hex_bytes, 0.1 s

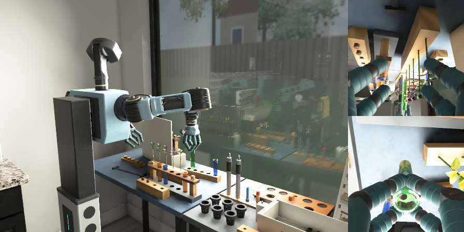R 93 447 1473, 4 100 4, -75 0 67, 0, tips 19 -6 131, 19 6 131, -19 6 130, -19 -6 130. L -240 472 1684, 57 74 -35, 52 0 85, 39, tips 19 28 131, 19 -28 131, -19 -27 131, -19 27 131. Base. Camera 673, 0 18 98, 100 2 0

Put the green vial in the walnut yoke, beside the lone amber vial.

91F80E7C67FF80F827FFF800800800800800800800800800800800800800800800800800800A68800800800800800800800800800800800800800800800
